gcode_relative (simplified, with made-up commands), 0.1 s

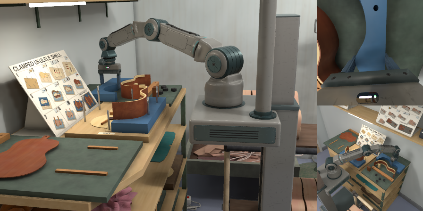R 654 -388 918, 0 1 -100, 100 -1 0, 78. Base. Camera 33 1357 1346, 20 -94 -28, -98 -20 -4

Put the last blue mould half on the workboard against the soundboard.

G91 G1 X0.9 Y0.3 Z14.3 A0.0 B0.0 C0.0 S67.6
